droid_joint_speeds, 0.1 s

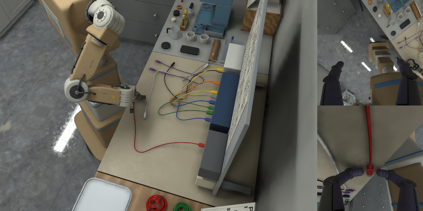R joints -56 10 32 118 -66 -24 -99, 63 -299 2, 28 39 -87, -81 58 0, 27, tips 0 -22 130, 0 21 131. L joints 161 -3 -147 73 -83 82 -140, 358 198 556, 0 0 -100, 0 -100 0, 126, tips 0 75 146, 0 -74 147. Torso joints 579. Base. Camera -298 -1099 1177, 31 48 -82, 82 -57 -3

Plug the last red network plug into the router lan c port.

[0.05, -0.02, -0.05, -0.14, 0.06, 0.00, -0.13, 0.86, 0.000, 0.025, 0.000, 0.000, -0.025, 0.000, 0.00, -0.01, -0.01, -0.01, 0.00, 0.01, 0.00, 0.00, 0.000, 0.000, 0.000, 0.000, 0.000, 0.000, -0.001, 0.000, 0.000, 0.00]
